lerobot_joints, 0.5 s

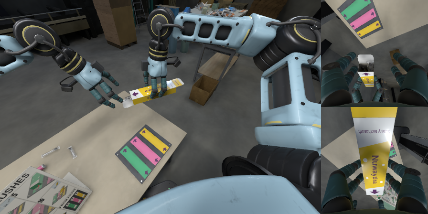R joints 118 41 -102 101 -62 85 56, 451 -114 1269, -2 16 -99, -100 -5 1, 46, tips 19 -31 131, 19 31 131, -19 31 131, -19 -31 131. L joints 106 38 -88 98 -65 76 63, 471 38 1280, 2 -43 -90, 100 4 0, 81, tips 19 48 131, 19 -48 131, -19 -49 131, -19 49 131. Torso joints 870. Base. Head -20 50. Camera 127 -26 1565, 60 -22 -77, -34 -94 0
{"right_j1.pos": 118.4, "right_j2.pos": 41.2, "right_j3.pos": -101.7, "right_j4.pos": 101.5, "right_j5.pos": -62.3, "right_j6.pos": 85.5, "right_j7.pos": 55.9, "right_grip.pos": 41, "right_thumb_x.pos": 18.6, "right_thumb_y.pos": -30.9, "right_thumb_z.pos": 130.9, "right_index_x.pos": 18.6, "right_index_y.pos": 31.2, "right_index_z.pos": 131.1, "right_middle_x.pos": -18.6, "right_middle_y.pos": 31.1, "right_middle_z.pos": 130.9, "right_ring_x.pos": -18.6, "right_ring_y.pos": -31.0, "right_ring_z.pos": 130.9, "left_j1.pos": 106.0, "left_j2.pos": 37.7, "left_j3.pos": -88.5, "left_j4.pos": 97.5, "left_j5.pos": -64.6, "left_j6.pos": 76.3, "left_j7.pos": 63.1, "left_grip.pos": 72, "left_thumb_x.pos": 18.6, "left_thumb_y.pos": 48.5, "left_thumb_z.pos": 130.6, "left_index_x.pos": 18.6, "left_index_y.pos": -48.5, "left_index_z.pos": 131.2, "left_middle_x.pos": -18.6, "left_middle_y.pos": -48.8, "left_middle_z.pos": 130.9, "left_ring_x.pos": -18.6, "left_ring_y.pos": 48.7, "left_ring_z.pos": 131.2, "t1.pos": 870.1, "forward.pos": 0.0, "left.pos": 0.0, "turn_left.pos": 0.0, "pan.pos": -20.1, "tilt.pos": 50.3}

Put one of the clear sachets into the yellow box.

{"right_j1.pos": 118.4, "right_j2.pos": 41.2, "right_j3.pos": -101.7, "right_j4.pos": 101.4, "right_j5.pos": -62.3, "right_j6.pos": 85.5, "right_j7.pos": 55.8, "right_grip.pos": 28, "right_thumb_x.pos": 18.6, "right_thumb_y.pos": -22.1, "right_thumb_z.pos": 129.4, "right_index_x.pos": 18.6, "right_index_y.pos": 16.4, "right_index_z.pos": 128.0, "right_middle_x.pos": -18.6, "right_middle_y.pos": 17.3, "right_middle_z.pos": 128.4, "right_ring_x.pos": -18.6, "right_ring_y.pos": -17.0, "right_ring_z.pos": 127.9, "left_j1.pos": 80.3, "left_j2.pos": 53.5, "left_j3.pos": -76.1, "left_j4.pos": 101.5, "left_j5.pos": -43.7, "left_j6.pos": 49.9, "left_j7.pos": 32.8, "left_grip.pos": 72, "left_thumb_x.pos": 18.6, "left_thumb_y.pos": 48.8, "left_thumb_z.pos": 130.7, "left_index_x.pos": 18.6, "left_index_y.pos": -48.4, "left_index_z.pos": 131.4, "left_middle_x.pos": -18.6, "left_middle_y.pos": -48.0, "left_middle_z.pos": 131.2, "left_ring_x.pos": -18.6, "left_ring_y.pos": 48.0, "left_ring_z.pos": 131.5, "t1.pos": 870.3, "forward.pos": 0.0, "left.pos": -0.1, "turn_left.pos": 0.0, "pan.pos": -20.0, "tilt.pos": 50.2}
